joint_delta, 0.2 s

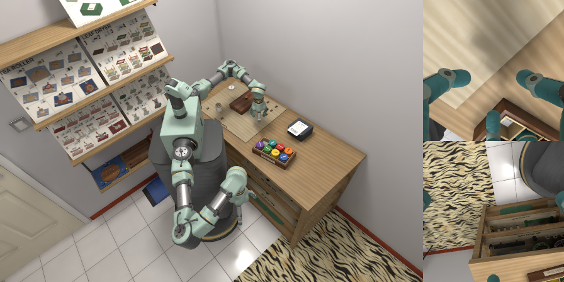R joints 87 85 -64 131 -126 137 87, 298 -399 259, 0 0 -100, 0 100 0, 142, tips 0 -82 147, 71 41 147, -71 41 147. L joints 86 57 -91 115 -129 106 53, 440 287 123, 1 2 -100, 88 47 2, 58, tips 0 37 147, 32 -19 146, -32 -19 146. Torso joints 350. Base. Camera 339 -880 1306, -14 63 -76, 99 4 -14

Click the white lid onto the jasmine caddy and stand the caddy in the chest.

R500499500500499501500500 L504615490518513483399501t500499500i500500500m500500500 B500500500
